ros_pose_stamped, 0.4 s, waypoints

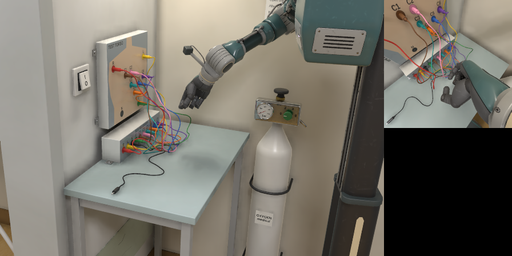R 425 -307 186, 43 39 -81, 26 -92 -31, 10, tips 18 29 107, 17 65 108, 7 43 74, -10 40 66, -21 39 60. Base. Camera 223 1074 656, 11 -93 -36, -99 -13 4
pose: {position: {x: 0.4250, y: -0.3072, z: 0.1857}, orientation: {x: -0.948, y: -0.090, z: -0.243, w: 0.184}}
gripper: {position: 0.0105}
thumb: {thumb_x: 0.0178, thumb_y: 0.0287, thumb_z: 0.1067}
index: {index_x: 0.0175, index_y: 0.0651, index_z: 0.1078}
middle: {middle_x: 0.0066, middle_y: 0.0433, middle_z: 0.0737}
ring: {ring_x: -0.0099, ring_y: 0.0402, ring_z: 0.0658}
little: {little_x: -0.0215, little_y: 0.0390, little_z: 0.0596}
base: {forward: 0.0000, left: 0.0000, turn_left: 0.000}

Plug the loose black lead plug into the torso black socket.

pose: {position: {x: 0.4328, y: -0.1834, z: 0.1573}, orientation: {x: -0.914, y: -0.309, z: -0.208, w: 0.163}}
thumb: {thumb_x: 0.0178, thumb_y: 0.0286, thumb_z: 0.1067}
index: {index_x: 0.0172, index_y: 0.0652, index_z: 0.1083}
middle: {middle_x: 0.0066, middle_y: 0.0433, middle_z: 0.0738}
ring: {ring_x: -0.0100, ring_y: 0.0406, ring_z: 0.0661}
little: {little_x: -0.0206, little_y: 0.0387, little_z: 0.0594}
